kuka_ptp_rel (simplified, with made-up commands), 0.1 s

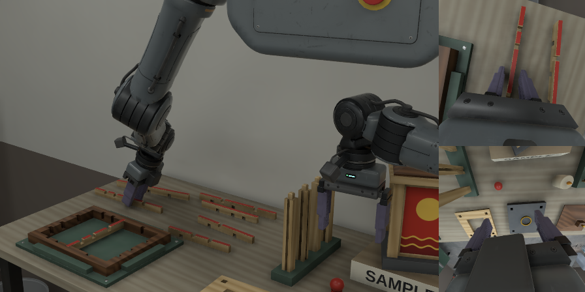R joints -5 19 -73 122 2 -103 72, 121 16 178, 0 0 -100, 0 -100 0, 94. L joints -6 28 18 62 -6 -56 -104, 320 674 21, 2 44 -90, 100 -6 0, 32. Torso joints 625. Base. Camera -860 -285 660, 82 48 -31, 51 -86 0

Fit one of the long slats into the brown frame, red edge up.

L: GRIP(0.9)
